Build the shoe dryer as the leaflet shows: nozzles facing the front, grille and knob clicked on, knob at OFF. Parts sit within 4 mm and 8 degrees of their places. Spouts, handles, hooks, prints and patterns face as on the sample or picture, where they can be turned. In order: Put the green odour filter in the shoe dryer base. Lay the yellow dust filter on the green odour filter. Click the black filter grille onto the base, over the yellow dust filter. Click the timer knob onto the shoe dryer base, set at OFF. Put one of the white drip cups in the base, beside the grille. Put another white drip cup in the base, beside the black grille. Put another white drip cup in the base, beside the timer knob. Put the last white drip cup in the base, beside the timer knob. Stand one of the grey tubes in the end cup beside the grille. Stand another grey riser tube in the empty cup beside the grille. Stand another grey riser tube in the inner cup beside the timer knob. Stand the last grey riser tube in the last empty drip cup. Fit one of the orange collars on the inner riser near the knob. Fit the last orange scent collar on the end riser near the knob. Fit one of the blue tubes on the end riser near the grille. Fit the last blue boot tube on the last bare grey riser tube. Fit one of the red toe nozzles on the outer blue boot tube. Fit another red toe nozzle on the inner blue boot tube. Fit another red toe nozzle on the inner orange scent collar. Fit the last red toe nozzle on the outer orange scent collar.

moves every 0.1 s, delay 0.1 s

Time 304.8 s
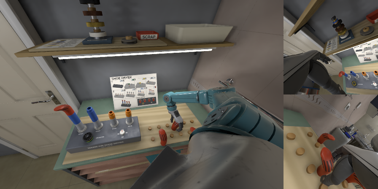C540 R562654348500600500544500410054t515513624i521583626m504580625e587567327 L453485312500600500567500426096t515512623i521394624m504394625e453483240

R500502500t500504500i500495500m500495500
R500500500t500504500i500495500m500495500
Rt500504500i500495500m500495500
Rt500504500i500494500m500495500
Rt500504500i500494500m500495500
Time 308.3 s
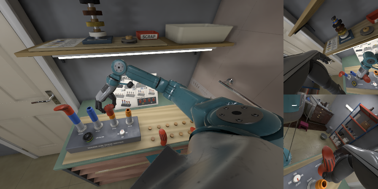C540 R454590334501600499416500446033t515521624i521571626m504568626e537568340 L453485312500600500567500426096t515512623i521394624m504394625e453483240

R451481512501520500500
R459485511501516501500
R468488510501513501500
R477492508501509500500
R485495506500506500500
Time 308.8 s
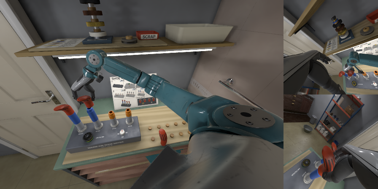C540 R429580340500600500403500477033t515521624i521571626m504568626e517560338 L453485312500600500567500426096t515512623i521394624m504394625e453483240

R493498503
hold
R501501501501501501500
hold
R500500500500500500500
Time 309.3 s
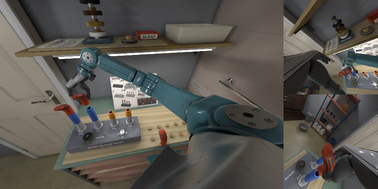C540 R425579341500600500402500482033t515521624i521571626m504568626e513558337 L453485312500600500567500426096t515512623i521394624m504394625e453483240

hold
hold
R500507501t501516497i500487497m500494498
R500515501500499500500t502526493i499481495m500491497
R500519501t502530491i499479493m500489496
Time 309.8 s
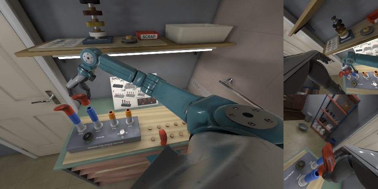C540 R425581341500600500402500482033t515521624i521570626m504568625e514559337 L453485312500600500567500426096t515512623i521394624m504394625e453483240

R499518501t503531490i499478493
R499515500500500501500
R500510500
R501508500
R500507500
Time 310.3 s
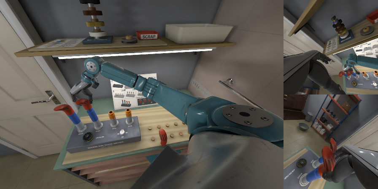C540 R425588341499600500402499482032t515522624i521570626m504567625e515563336 L453485312500600500567500426096t515512623i521394624m504394625e453483240

R499507500
R500507500
R500508499
R500509500
R500509500
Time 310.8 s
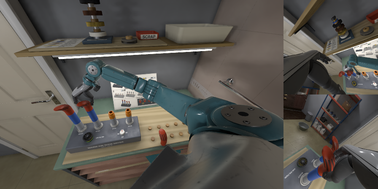C540 R425592342499600500402499482032t515522624i521570626m504567625e515565336 L453485312500600500567500426096t515512623i521394624m504394625e453483240

R500509500
R500509500
R500511500
R500513500
R500513501
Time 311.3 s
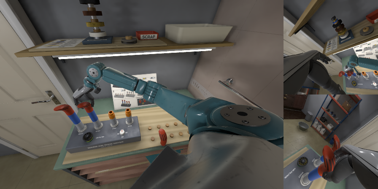C540 R424594342498600500402498482031t515522624i521570626m504567625e515566336 L453485312500600500567500426096t515512623i521394624m504394625e453483240

R500513501
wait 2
R502514501
R503514501
R503515501
hold
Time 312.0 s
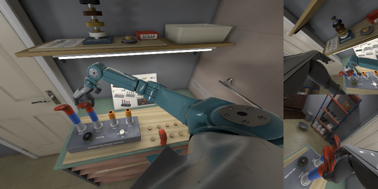C540 R425595342498600500402498482031t515522624i521569625m504567625e516567336 L453485312500600500567500426096t515512623i521394624m504394625e453483240

hold
hold
R501507501t501516497i499489498m500495499
R501500501t500501500i500500501m500499500
R500499501t500499500i500501500m500501500
Rt500499500i500501500m500501500
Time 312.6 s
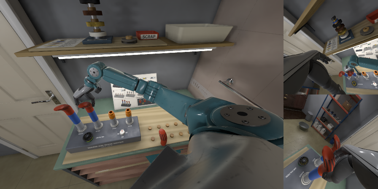C540 R426594341499600500402499482034t515520624i521571626m503568625e516566336 L453485312500600500567500426096t515512623i521394624m504394625e453483240

Rt500499499i500502499m500502499
Rt500498500i500502500m500503500
Rt500492500i500508500m500511500
R500499501t500488500i500513499m500516500
Rt500485500i500516499m501518500
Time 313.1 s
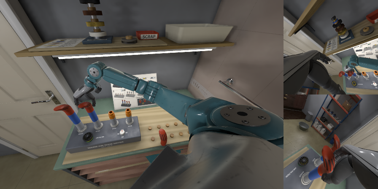C540 R426594342499600500402499482051t515513624i521579626m503578625e516566336 L453485312500600500567500426096t515512623i521394624m504394625e453483240

Ri500513499m501514500
hold
Ri500503500
hold
hold
Re497505496
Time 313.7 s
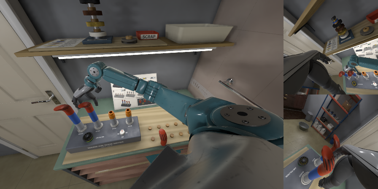C540 R426594342499600500402499482075t515502624i521592625m504592625e516566336 L453485312500600500567500426096t515512623i521394624m504394625e453483240

Re493513491
Re490517487
Re488517486
R500500500e488516485
Re487515485
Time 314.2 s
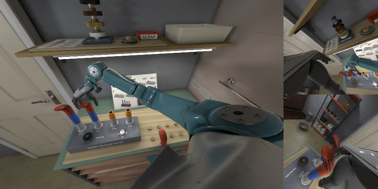C540 R426594342499600500402499482075t515502624i521592625m504592625e513573331 L453485312500600500567500426096t515512623i521394624m504394625e452483240

R500500500
hold
hold
R500493500
R500484500e500488507
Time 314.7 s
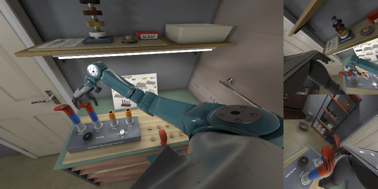C540 R426594342499600500402499482075t515502624i521592625m504592625e509576327 L453485312500600500567500426096t515512623i521394624m504394625e453483240

R500473500
R501464500
R502452500
R506445501499502500500
R524454504498508501500
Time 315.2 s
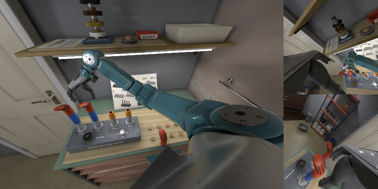C540 R426578342499600500402499482075t515502624i521592625m504592625e507567331 L453485312500600500567500426096t515512623i521394624m504394625e453483240

R543472508496515502500
R556497511494518502500
R560517511493519503500
R560526509492520504500
R560528507492520505500
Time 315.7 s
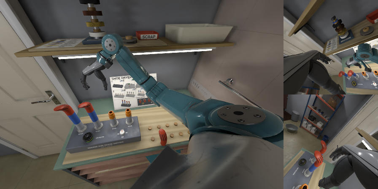C540 R451569346492599492401493512075t515502624i521592625m504592625e530576335 L453485312500600500567500426096t515512623i521394624m504394625e453483240

R561529506491520505500
R562530505491520505500
R562530504492520505500e562530467
R561529502493520504500e557528459
R560529500494520503500e551525452
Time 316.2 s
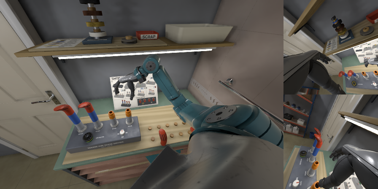C540 R480582348478596484411488545075t515502624i521592625m504592625e557590325 L453485312500600500567500426096t515512623i521394624m504394625e453483240

R560529499495520503500e544523445
R561529498497520501500e537520440
R561529496498521499500e529516438
R560529495500521497500e522512437
R560529494501520495500e517508438
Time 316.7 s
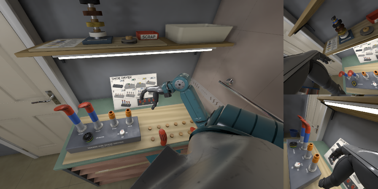C540 R512597348467594487435488575075t515502624i521592625m504592625e579602296 L453485312500600500567500426096t515512623i521394624m504394625e452483240

R559529492501520493500e512503440
R559529491501521491500e506500442
R559529490501521490500
R558528489500520489500e507489449
R557528488499520488500e521476453
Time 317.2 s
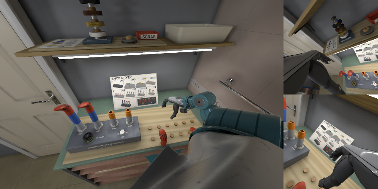C540 R543612344476597500467492594075t515502624i521592625m504592625e584604264 L453485312500600500567500426096t515512623i521394624m504394625e453483240

R557528487498521489500e527467458
R557527487498520490500e513476464
R555526487498519491500e496490470
R550525487498518494500
R544522487498516496500
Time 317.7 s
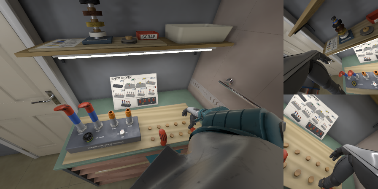C540 R575626338495600502502498600075t515502624i521592625m504592625e591593243 L453485312500600500567500426096t515512623i521394624m504394625e453483240

R537518489498513497500
R529514491499511498500
R521510493500508499500
R513506495500505499500
R506503497
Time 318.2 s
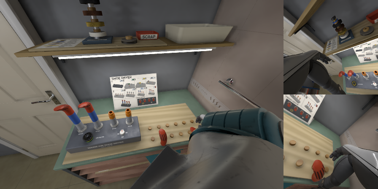C540 R594636332499600500526500597075t515502624i521592625m504592625e586592235 L453485312500600500567500426096t515512623i521394624m504394625e453483240

R502501499
hold
hold
R500508501t500505500i500496500m500497500
R500517501t500507500i500493500m500495500
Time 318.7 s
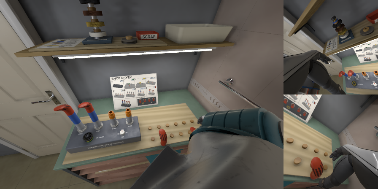C540 R595637331500600500527500596074t515503624i521591625m504592625e586593235 L453485312500600500567500426096t515512623i521394624m504394625e453483240

R500525500
R500529500t500506500i500494500m500495500
R500529500t500505500i500494500m500495500
R499526500t500505500i500494500m500495500
R500519500t500504500i500494500m500495500
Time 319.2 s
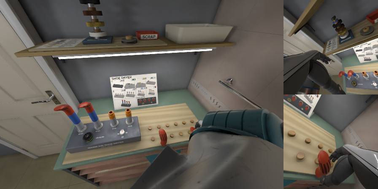C540 R595650331500600500527500596057t515511624i521582625m504584625e582596236 L453485312500600500567500426096t515512623i521394624m504394625e453483240

R500511500t500504500i500495500m500495500
Rt500504500i500495500m500495500
R500501499t500504500i500496500m500495500
Rt500504500i500496500m500495500
R500500500t500504500i500496500m500495500
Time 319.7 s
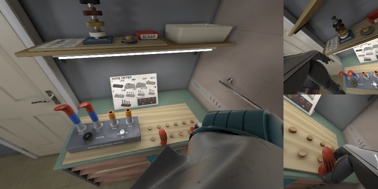C540 R595655331500600500527500596044t515517624i521574625m505577625e580597236 L453485312500600500567500426096t515512623i521394624m504394625e453483240

Rt500504500i500496500m500495500
Rt500504500i500496500m500495500
Rt500499500i500501500m500495500
Rm500495500
Rm500498500
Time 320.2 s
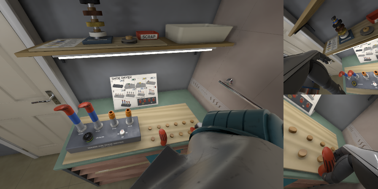C540 R595655331500600500527500596038t515518624i521572625m505570625e580597236 L453485312500600500567500426096t515512623i521394624m504394625e453483240

Rt501507500i500496500
Rt501512498i499493499
Rt501508499i500496499
R500499500t500507499i500496499m500498499
R500492500t500507499i500495499
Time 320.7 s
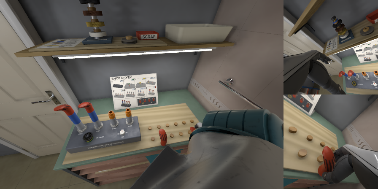C540 R595655331500600500527500596035t515520624i521571625m505570626e580597236 L453485312500600500567500426096t515512623i521394624m504394625e453483240

R500481500t500508499i499494499m500497499
R500469500t500510499i499493499m500496499
R499458501500500501500
R492449503502497503500
R483446507503492504500t501511498i500493499
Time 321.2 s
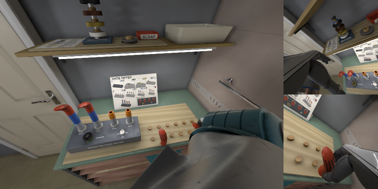C540 R594639332499600501527500596035t515520625i521571625m504569625e584594235 L453485312500600500567500426096t515512623i521394624m504394625e453483240

R468453512504486506500t501513497i500492498m500496498
R455464517505481508500i500491498
R448476519505478510500m500495498
R444484520505476511500
R441487519504475512500m500496499
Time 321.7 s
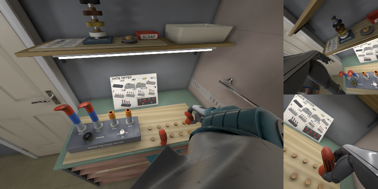C540 R572619339484599506496493600034t515521624i521570625m504569625e595589242 L453485312500600500567500426096t515512623i521394624m504394625e453483240

R440487517503474511500
R440487516502474509500
R439487515501475507500
R438487513501475505500
R437487511501475502500
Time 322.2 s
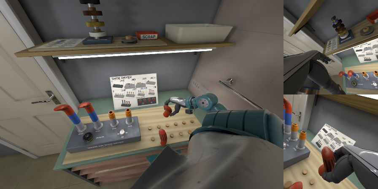C540 R536611348467594496448485584034t515521624i521570625m504569625e601590271 L453485312500600500567500426096t515512623i521394624m504394625e453483240

R436487509502474499500e492496570
R436487507503474496500e486490573
R438487504504476494500
R441487502505478493500
R446488500506479493500
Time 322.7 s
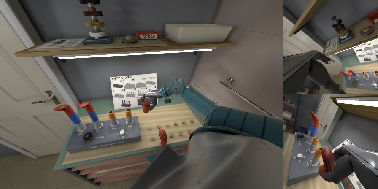C540 R502604350479597488415488551034t515521624i521570625m504569625e593583310 L453485312500600500567500426096t515512623i521394624m504394625e453483240

R450489500506481494500e459493546
R451490499506481494500e444511534
R444488496507479494500e431513530
R438487494507477494500e426503528
R441487493506478495500e431496522
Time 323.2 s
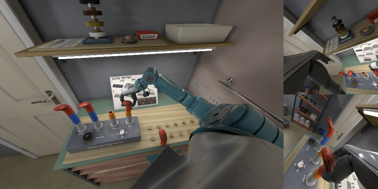C540 R478599350494600494402495518034t515521624i521570625m504569625e569583327 L453485312500600500567500426096t515512623i521394624m504394625e453483240

R448488492505480497500
R458490493504483499500
R467492495502487500500
R477495496501491500500
R485496497500494500500
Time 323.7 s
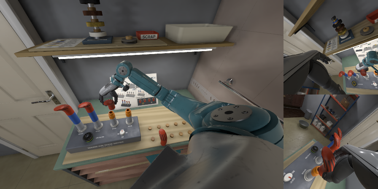C540 R454594346500600500401500486034t515521624i521570625m504569625e539579335 L453485312500600500567500426096t515512623i521394624m504394625e453483240

R493498498
R498500499
R500500500
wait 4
R501500501
hold
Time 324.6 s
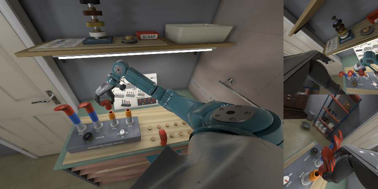C540 R451594346500600500402500482034t515521624i521570625m504569625e535578335 L453485312500600500567500426096t515512623i521394624m504394625e453483240

hold
hold
R501507500499500500500t501521495i499486497m500493499
R501514500498500500500t502529491i499481494m500491497
R501518500t502530491m501490497
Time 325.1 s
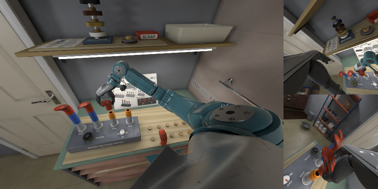C540 R452597346500600498402500482033t514521624i521570625m504569625e536580334 L453485312500600500567500426096t515512623i521394624m504394625e453483240

R501518500499501500500t502530491i499480494m501489497
R501515500499501500500
R500511500
R500508500
R500507500
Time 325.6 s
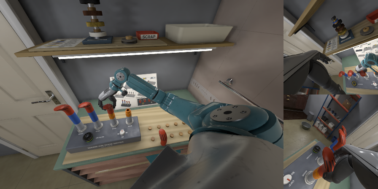C540 R452604346500600497401500483033t513521624i521569625m504569626e537582333 L453485312500600500567500426096t515512623i521394624m504394625e453483240

R500507500t504531490
R500508500
R500508500
R500509500
R500509500
